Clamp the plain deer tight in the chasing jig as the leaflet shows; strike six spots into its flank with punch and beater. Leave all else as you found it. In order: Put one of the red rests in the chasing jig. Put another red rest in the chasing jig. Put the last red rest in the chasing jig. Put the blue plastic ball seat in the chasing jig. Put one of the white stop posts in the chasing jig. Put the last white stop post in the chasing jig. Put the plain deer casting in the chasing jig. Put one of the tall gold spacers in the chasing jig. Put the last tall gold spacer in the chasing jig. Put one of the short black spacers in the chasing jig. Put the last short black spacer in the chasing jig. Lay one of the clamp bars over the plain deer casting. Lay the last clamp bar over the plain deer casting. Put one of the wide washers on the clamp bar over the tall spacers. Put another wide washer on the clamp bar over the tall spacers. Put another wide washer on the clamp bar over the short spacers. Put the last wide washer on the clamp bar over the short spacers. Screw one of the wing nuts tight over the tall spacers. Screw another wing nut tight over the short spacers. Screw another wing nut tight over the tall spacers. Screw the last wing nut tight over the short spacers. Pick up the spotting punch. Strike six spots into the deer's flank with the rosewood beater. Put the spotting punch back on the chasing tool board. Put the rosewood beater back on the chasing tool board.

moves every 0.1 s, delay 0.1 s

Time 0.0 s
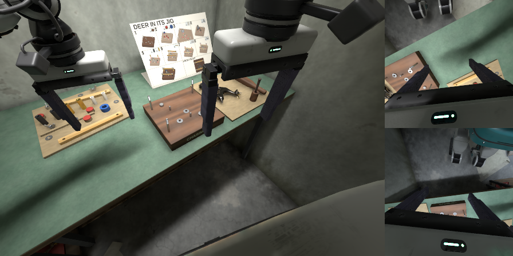C549 R525561306500600500405500468128e599506305 L441578323500600500405500468128e396521264 E482549

hold
R500497500 L500497500
R500491500e500491500 L500491500e500491500
R500483500e500482500 L500483500e500482500
R500477500e500478500 L500476500e500477500
R500475500e500478500 L500475500e501477500
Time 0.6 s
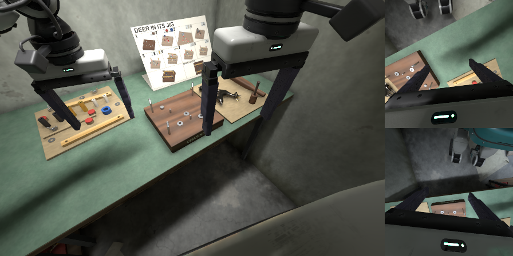C549 R525561306500600500405500468128e599506305 L441577323500600500405500468128e396520264 E482549

R500476500e499478500 L501476500e501478500
R500478500e500479500 L500479500e500479500
R500480500e500479500 L500480500e500480500
R500484500e501481500 L500484500e499482500
R500491500e501487501 L500491500e499488500
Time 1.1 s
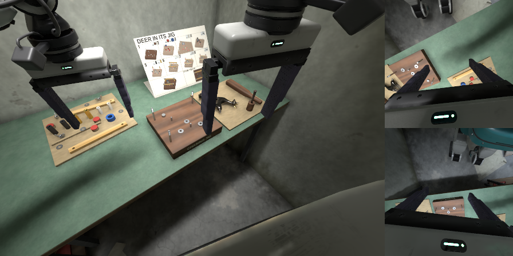C549 R525560306500600500405500468128e599506305 L441577323500600500405500468128e396520264 E482549

hold
hold
hold
hold
hold
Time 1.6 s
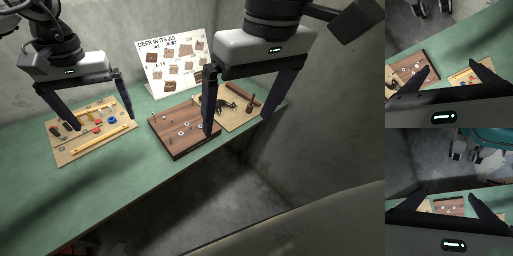C549 R525561306500600500405500468128e599506305 L441578323500600500405500468128e396521264 E482549

B500500493
B500500477
R501500500 L501500500 B500500459
L502500501 B500500448
B500500448
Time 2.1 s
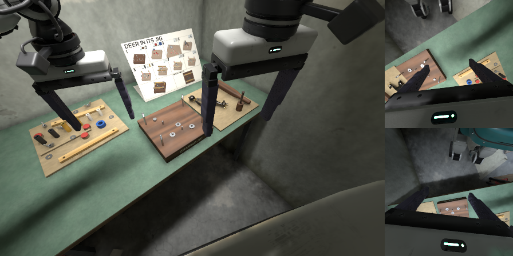C549 R525561306500600500405500468128e599506305 L441578323500600500405500468128e396521264 E482549

B500500457
B500500474
B503500491
L499500499 B512500500
B526500502
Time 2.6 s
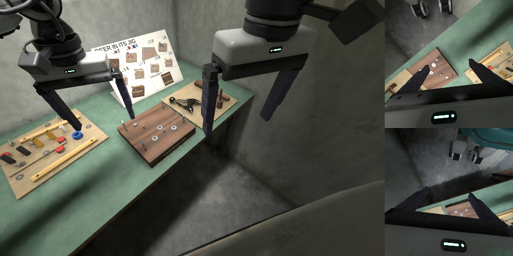C549 R525561306500600500405500468128e599506306 L441578323500600500405500468128e396521265 E482549

L499501502 B540500501
B551500500
B557500500
B559500500
B557500500
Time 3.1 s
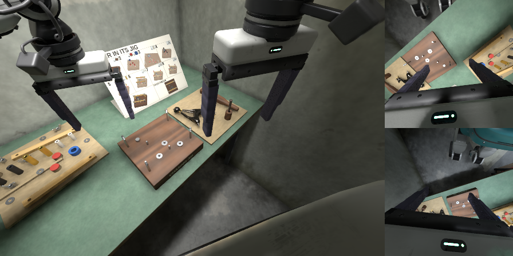C549 R525561306500600500405500468128e599506305 L441578323500600500405500468128e396521264 E482549

B550500500
B540500500
B527500500
R500499498 B513500500
B503500493
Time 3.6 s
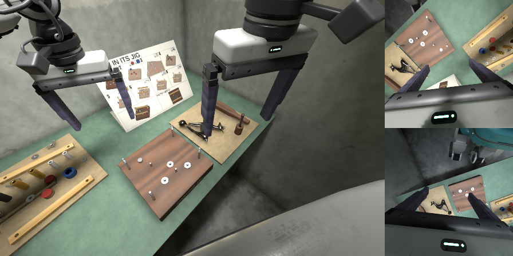C549 R525562305500600500405500468128e599506304 L441578323500600500405500468128e396521263 E482549

B499500477
B499500460
R502501501 L502500501 B500500449
B500500449
B500500459
